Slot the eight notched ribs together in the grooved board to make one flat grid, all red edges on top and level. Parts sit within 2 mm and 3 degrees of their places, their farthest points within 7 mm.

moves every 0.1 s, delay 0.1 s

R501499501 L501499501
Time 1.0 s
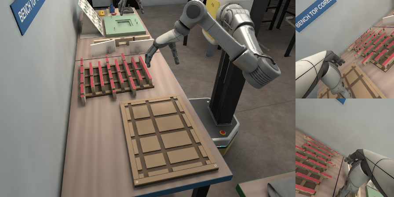C538 R476590559500600500400500492103t509490633i525612635m507613635r489613631e504561646 L514607447500600500600500508104t509510633i525388635m507387635r489387631e609605423

R501498501 L501497501
R501494501e500495499 L501493501e499494500
R501487502e500489499 L501487501e499488500
R502481502e500484499 L502482502e499483500
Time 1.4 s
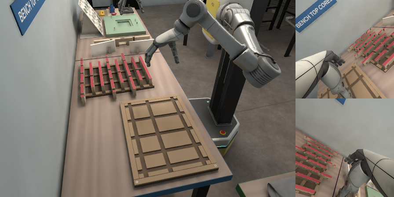C538 R476588559500600500400500492103t509490633i525612635m507613635r489613631e504560646 L514605447500600500600500508104t509510633i525388635m507387635r489387631e609604423

R502478502e500481498 L502477502e498480500
R501475501e500479498 L501474501e498477500
R501475501e500478498 L501475501e499476500
R501477501e500479498 L501477501e499477500
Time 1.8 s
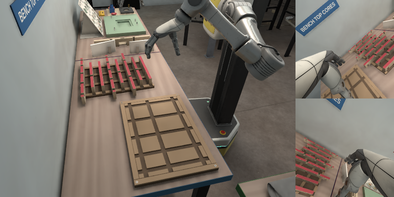C538 R476578559500600500400500492103t509490633i525612635m507613635r489613631e504551646 L514596447500600500600500508104t509510633i525388635m507387635r489387631e608596423

R501480501e500481499 L501479501e499480500
R501480501e500482499 L501479501e499480500
R501480502e500482499 L501480502e499481500
R502480502e499482499 L502480502e499481500
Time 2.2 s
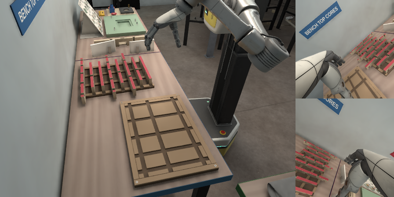C538 R476569559500600500400500492103t509490633i525612635m507613635r489613631e505542646 L514587447500600500600500508104t509510633i525388635m507387635r489387631e608586423

R502480502e499481499 L502479501e499480500
R501478501e499480498 L501478501e499478500
R501478501e500479498 L501478501e499478500
R501478501e500480498 L501478501e499479500
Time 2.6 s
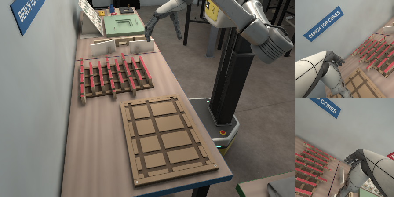C538 R476562559500600500400500492103t509490633i525612635m507613635r489613631e504533646 L514579447500600500600500508104t509510633i525388635m507387635r489387631e608578423

R501479502e500481499 L501479501e499480500
R502479502e499481499 L501479502e499480500
R502479501e499481499 L502479502e499480500
R501479501e499480498 L502478502e499479500
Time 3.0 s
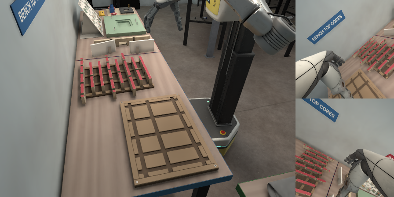C538 R476552559500600500400500492103t509490633i525612635m507613635r489613631e504524646 L514569447500600500600500508104t509510633i525388635m507387635r489387631e608569423

R501478501e500479499 L502477501e499478500
R501479502e500480499 L501478501e499479500
R502483502e499483499 L501483501e500482500
R502489502e499489499 L501489501e500487501
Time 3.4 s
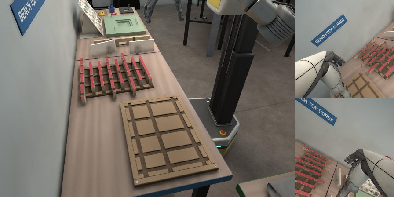C538 R476543559500600500400500492103t509490633i525612635m507613635r489613631e504515646 L514560447500600500600500508104t509510633i525388635m507387635r489387631e608560423

R501494501 L501494501
hold
hold
hold
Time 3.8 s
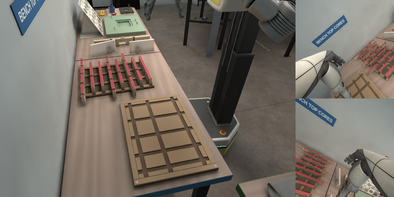C538 R476541559500600500400500492103t509490633i525612635m507613635r489613631e504512646 L514559447500600500600500508104t509510633i525388635m507387635r489387631e609557423

L502498502
hold
B500505498
B501516493
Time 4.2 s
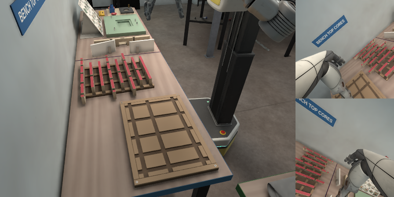C538 R476541559500600500400500492103t509490633i525612635m507613635r489613631e504512646 L514559447500600500600500508104t509510633i525388635m507387635r489387631e609557423

B502528488
B502538484
B502546481
B503552479
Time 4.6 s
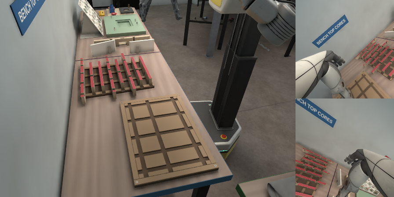C538 R476541553500600500400500496103t509490633i525612635m507613635r489613631e507512639 L509558439500600500600500504104t509510633i525388635m507387635r489387631e604557413

B503554478
B503553478
B503549480
B503542482
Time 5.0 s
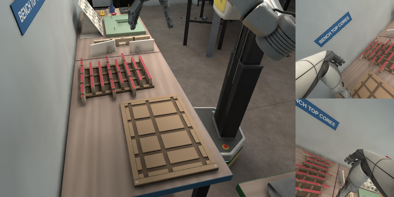C538 R475541538500600500400500503103t509490633i525612635m507613635r489613631e511512624 L501559423500600500600500497104t509510633i525388635m507387635r489387631e594557392

B502533486
B501523491
B500511496
hold
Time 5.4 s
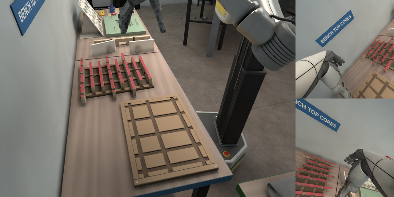C538 R473541531500600500400500506103t509490633i525612635m507613635r489613631e514512615 L495559415500600500600500494104t509510633i525388635m507387635r489387631e586556378

hold
hold
hold
hold
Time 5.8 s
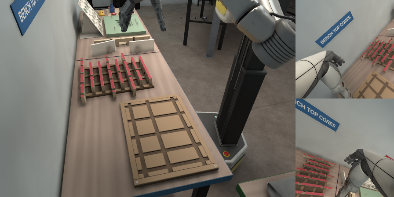C538 R474541533500600500400500506103t509490633i525612635m507613635r489613631e514512614 L496558416500600500600500494104t509510633i525388635m507387635r489387631e585556378

hold
hold
hold
hold
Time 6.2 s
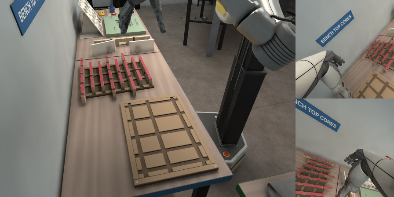C538 R473541531500600500400500506103t509490633i525612635m507613635r489613631e513512613 L495559415500600500600500494104t509510633i525388635m507387635r489387631e586557378

R502499512e504494509 L501500503t500499500i500501500m500501500r500501500
R503499522e509490521 L499503504t501496501i500504501m500505500r500505500
R504499538 L496508511500499500500t501493500i500507500m500508500r500508500
R505499552 L492515519500498500500t501491500i500509500m500510500r500510500
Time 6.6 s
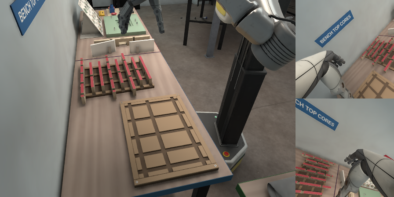C538 R474541537500600500400500506103t509490633i525612635m507613635r489613631e516510618 L495560416500600500600500494100t509507634i525391636m506391635r489390631e585557378

R505499560 L486525529500498500500t502490500i500510500m500510500r500510500
R504499559 L481534538500497501500t502490500i500510500m500510500r500510500
R503500544 L477541544500496501500t502489500i500511500m500511500r500510500e467520513
R503499528 L474546548500496501500t502489500i500511500m500511500r500511500e458531520
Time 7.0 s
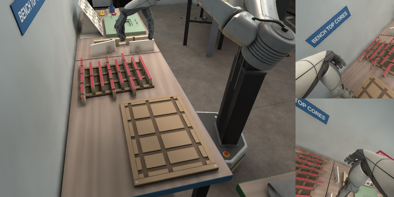C538 R475541562500600500400500506103t509490633i525612635m507613635r489613631e525511639 L488572429500600500600500498074t511494634i525404636m506404635r489403631e579558379

R502499513 L472550549500496501500t502489500i500510500m500511500r500511500e454539528
L472550550500496501500t502489500i500510500m500511500r500511500e455543534
L473549552500496501500t502490500i500510500m500511500r500510500
L473549553500496501500t501491500i500511500m500510500r500510500
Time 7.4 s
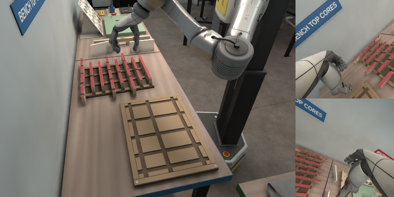C538 R475541566500600500400500506103t509490633i525612635m507613635r489613631e529512645 L475594450501600500600499505046t514480634i525418636m506418635r489418631e561573390

L474549553500495501500t501492501i500505500m500505500r500505500
L474549553500495501500t500498500i500505500m500505500r500505500
L473549553500496501500t500498500m500503500
L472549552500496501500t500498499i500503499m500501499
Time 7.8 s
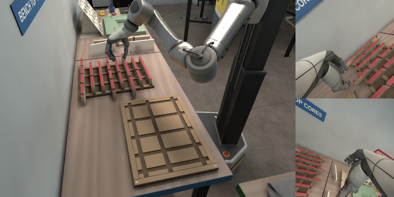C538 R476541567500600500400500506103t509490633i525612635m507613635r489613631e529512645 L463615472501600500599499511030t515473634i525426636m506427635r489426631e547589409

L473549551500496501500t501490498i500505499m500502499
L473549550501496501500t500499500i500501500m500500501
L476545546501496501500t500498500i500501500m500501500e482515550
L479539541500496501500t499504501i500498500m500499500e484509546
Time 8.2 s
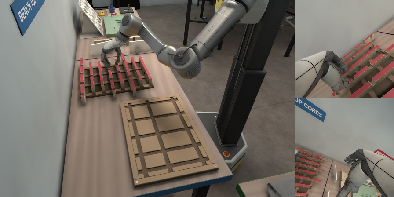C538 R476541567500600500400500506103t509490633i525612635m507613635r489613631e529512645 L451636494501600500598499517023t516468633i525430635m506428635r489427631e537600431

L484530532500497501500i500498500
L489521522500498501500
L494512512
L498505505
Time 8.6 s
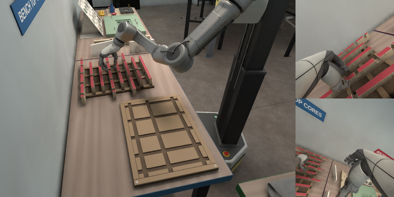C538 R476541567500600500400500506103t509490633i525612635m507613635r489613631e529512645 L444648506501600499598499521026t515471634i525428635m506428635r489427631e532603447

L500501501
hold
hold
hold
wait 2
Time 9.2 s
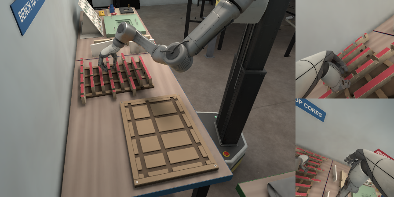C538 R476541567500600500400500506103t509490633i525612635m507613635r489613631e529512645 L444649507500600499598500521027t515471634i525428635m506428635r489427631e532604449

R503499499 L502498499
hold
hold
hold
L501501499
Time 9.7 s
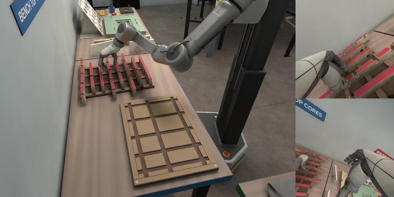C538 R476541567500600500400500506103t509490633i525612635m507613635r489613631e529512645 L444649507500600499598500521027t515471634i525428635m506428635r489427631e532604449

R501499499 L501504498501499501500t500499500m500501500r500502500
L502509498i500499500m500499500r500503500
L502512499t500494499i500502500m500501500r500505500
L501513499t500499500i500500501r500501500
